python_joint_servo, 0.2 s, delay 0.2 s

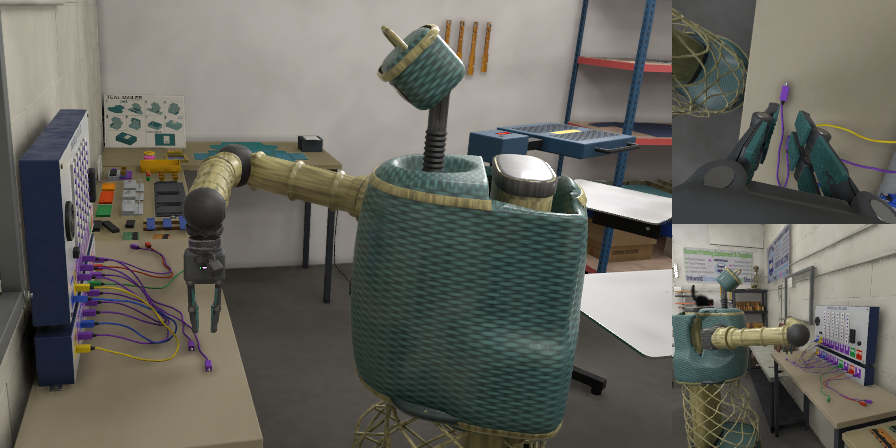R joints 95 17 93 122 -83 -84 -4, 479 164 88, -4 13 -99, 95 32 0, 24. Torso joints 543. Base. Camera 46 1353 694, 14 -95 -30, -99 -16 5
arm.servo_j([1.662, 0.299, 1.630, 2.123, -1.442, -1.460, -0.074])
arm.gripper.move(0.024)
torso.move(0.543)
base.move(0.000, 0.000, 0.000)

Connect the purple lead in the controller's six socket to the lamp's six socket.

arm.servo_j([1.622, 0.279, 1.580, 2.136, -1.511, -1.426, -0.104])
